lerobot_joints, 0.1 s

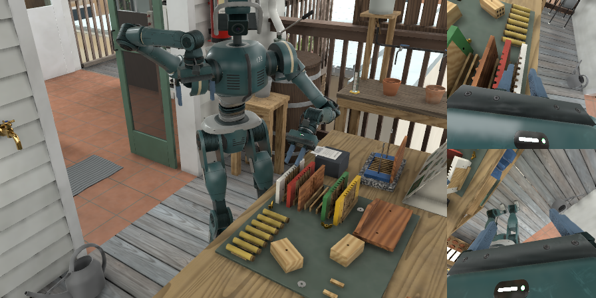R joints -10 128 33 112 -49 92 -143, 351 -300 400, 0 0 -100, 0 -100 0, 110. L joints 35 31 -44 109 -126 59 -7, 497 23 145, 42 -67 -61, -84 -54 0, 32. Torso joints 438. Base. Camera 1640 -691 920, -82 31 -47, 37 93 -3
{"right_j1.pos": -10.2, "right_j2.pos": 127.9, "right_j3.pos": 32.6, "right_j4.pos": 111.6, "right_j5.pos": -48.5, "right_j6.pos": 91.6, "right_j7.pos": -143.3, "right_grip.pos": 100, "left_j1.pos": 35.1, "left_j2.pos": 30.5, "left_j3.pos": -43.6, "left_j4.pos": 109.5, "left_j5.pos": -125.7, "left_j6.pos": 59.1, "left_j7.pos": -6.8, "left_grip.pos": 29, "t1.pos": 438.5, "forward.pos": 0.0, "left.pos": 0.0, "turn_left.pos": 0.0}

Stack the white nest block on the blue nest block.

{"right_j1.pos": -10.2, "right_j2.pos": 127.9, "right_j3.pos": 32.6, "right_j4.pos": 111.6, "right_j5.pos": -48.5, "right_j6.pos": 91.6, "right_j7.pos": -143.3, "right_grip.pos": 100, "left_j1.pos": 33.0, "left_j2.pos": 30.5, "left_j3.pos": -44.4, "left_j4.pos": 107.8, "left_j5.pos": -126.6, "left_j6.pos": 56.2, "left_j7.pos": -8.7, "left_grip.pos": 29, "t1.pos": 438.5, "forward.pos": 0.0, "left.pos": 0.0, "turn_left.pos": 0.0}
